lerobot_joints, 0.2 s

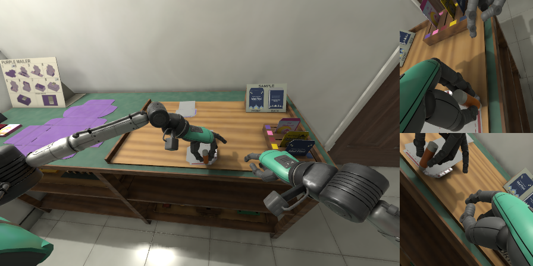R joints 38 42 -41 136 30 -74 30, 448 -47 815, 15 10 -98, 82 54 18, 0, tips 32 78 94, 28 110 121, 5 40 64, -10 37 58, -22 37 55. L joints 66 63 -59 117 84 -56 -9, 482 130 809, -4 -7 -100, -54 84 -4, 12, tips 16 -32 124, 21 -59 127, 4 -58 126, -21 -132 109, -20 -37 55. Torso joints 159. Base. Head 18 29. Camera 190 28 1204, 69 27 -67, 30 -95 -7
{"right_j1.pos": 37.8, "right_j2.pos": 41.9, "right_j3.pos": -41.2, "right_j4.pos": 135.9, "right_j5.pos": 30.1, "right_j6.pos": -73.6, "right_j7.pos": 29.7, "right_grip.pos": 0, "right_thumb_x.pos": 32.3, "right_thumb_y.pos": 77.7, "right_thumb_z.pos": 94.2, "right_index_x.pos": 28.3, "right_index_y.pos": 109.5, "right_index_z.pos": 121.1, "right_middle_x.pos": 5.2, "right_middle_y.pos": 40.1, "right_middle_z.pos": 64.1, "right_ring_x.pos": -9.7, "right_ring_y.pos": 37.3, "right_ring_z.pos": 58.5, "right_little_x.pos": -22.0, "right_little_y.pos": 37.4, "right_little_z.pos": 54.6, "left_j1.pos": 65.7, "left_j2.pos": 62.7, "left_j3.pos": -58.9, "left_j4.pos": 117.0, "left_j5.pos": 83.8, "left_j6.pos": -56.0, "left_j7.pos": -9.2, "left_grip.pos": 12, "left_thumb_x.pos": 15.7, "left_thumb_y.pos": -31.7, "left_thumb_z.pos": 123.8, "left_index_x.pos": 21.1, "left_index_y.pos": -59.2, "left_index_z.pos": 126.9, "left_middle_x.pos": 4.0, "left_middle_y.pos": -57.6, "left_middle_z.pos": 125.6, "left_ring_x.pos": -20.9, "left_ring_y.pos": -132.4, "left_ring_z.pos": 109.4, "left_little_x.pos": -20.4, "left_little_y.pos": -37.3, "left_little_z.pos": 54.7, "t1.pos": 158.8, "forward.pos": 0.0, "left.pos": 0.0, "turn_left.pos": 0.0, "pan.pos": 18.1, "tilt.pos": 29.3}

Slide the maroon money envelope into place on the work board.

{"right_j1.pos": 37.9, "right_j2.pos": 41.8, "right_j3.pos": -41.2, "right_j4.pos": 135.8, "right_j5.pos": 30.1, "right_j6.pos": -73.7, "right_j7.pos": 29.7, "right_grip.pos": 0, "right_thumb_x.pos": 32.2, "right_thumb_y.pos": 77.7, "right_thumb_z.pos": 94.1, "right_index_x.pos": 28.8, "right_index_y.pos": 109.3, "right_index_z.pos": 121.0, "right_middle_x.pos": 5.2, "right_middle_y.pos": 39.8, "right_middle_z.pos": 64.4, "right_ring_x.pos": -9.8, "right_ring_y.pos": 37.4, "right_ring_z.pos": 58.4, "right_little_x.pos": -21.7, "right_little_y.pos": 36.6, "right_little_z.pos": 55.0, "left_j1.pos": 65.2, "left_j2.pos": 63.1, "left_j3.pos": -58.6, "left_j4.pos": 115.8, "left_j5.pos": 86.7, "left_j6.pos": -56.3, "left_j7.pos": -14.2, "left_grip.pos": 0, "left_thumb_x.pos": 16.5, "left_thumb_y.pos": -42.9, "left_thumb_z.pos": 120.7, "left_index_x.pos": 20.6, "left_index_y.pos": -50.7, "left_index_z.pos": 123.9, "left_middle_x.pos": 4.1, "left_middle_y.pos": -52.9, "left_middle_z.pos": 123.3, "left_ring_x.pos": -20.9, "left_ring_y.pos": -133.1, "left_ring_z.pos": 109.3, "left_little_x.pos": -20.2, "left_little_y.pos": -36.7, "left_little_z.pos": 55.3, "t1.pos": 158.6, "forward.pos": 0.0, "left.pos": -0.1, "turn_left.pos": 0.0, "pan.pos": 18.0, "tilt.pos": 29.3}
